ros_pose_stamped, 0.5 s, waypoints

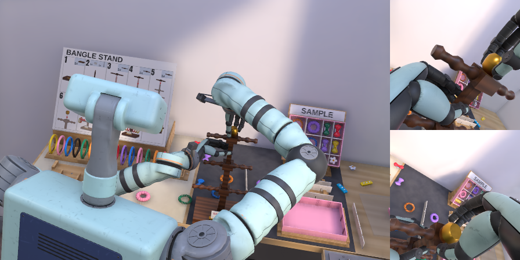R 608 -99 1059, 0 0 -100, 99 -13 0, 35, tips 11 15 104, 18 62 105, 4 62 105. L 606 -96 990, 44 -89 -11, -90 -44 -1, 7, tips 13 -28 104, 18 -48 105, 3 -48 105. Base. Camera -542 -430 1801, 79 31 -53, 41 -91 9
right_pose: {position: {x: 0.6083, y: -0.0993, z: 1.0595}, orientation: {x: -0.753, y: -0.658, z: 0.000, w: 0.002}}
right_gripper: {position: 0.0347}
right_thumb: {thumb_x: 0.0113, thumb_y: 0.0146, thumb_z: 0.1039}
right_index: {index_x: 0.0181, index_y: 0.0619, index_z: 0.1047}
right_middle: {middle_x: 0.0041, middle_y: 0.0619, middle_z: 0.1050}
left_pose: {position: {x: 0.6056, y: -0.0958, z: 0.9903}, orientation: {x: 0.631, y: -0.396, z: 0.569, w: 0.348}}
left_gripper: {position: 0.0069}
left_thumb: {thumb_x: 0.0130, thumb_y: -0.0284, thumb_z: 0.1038}
left_index: {index_x: 0.0178, index_y: -0.0476, index_z: 0.1049}
left_middle: {middle_x: 0.0034, middle_y: -0.0483, middle_z: 0.1052}
base: {forward: 0.0000, left: 0.0000, turn_left: 0.000}

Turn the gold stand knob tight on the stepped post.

right_pose: {position: {x: 0.6075, y: -0.0997, z: 1.0601}, orientation: {x: -0.553, y: -0.833, z: 0.003, w: 0.003}}
right_gripper: {position: 0.0339}
right_thumb: {thumb_x: 0.0126, thumb_y: 0.0158, thumb_z: 0.1039}
right_index: {index_x: 0.0180, index_y: 0.0618, index_z: 0.1046}
right_middle: {middle_x: 0.0031, middle_y: 0.0625, middle_z: 0.1050}
left_pose: {position: {x: 0.6057, y: -0.0959, z: 0.9899}, orientation: {x: 0.631, y: -0.396, z: 0.570, w: 0.348}}
left_gripper: {position: 0.0000}
left_thumb: {thumb_x: 0.0168, thumb_y: -0.0644, thumb_z: 0.0837}
left_index: {index_x: 0.0159, index_y: -0.0208, index_z: 0.0881}
left_middle: {middle_x: 0.0040, middle_y: -0.0341, middle_z: 0.0976}
base: {forward: 0.0003, left: 0.0003, turn_left: 0.000}
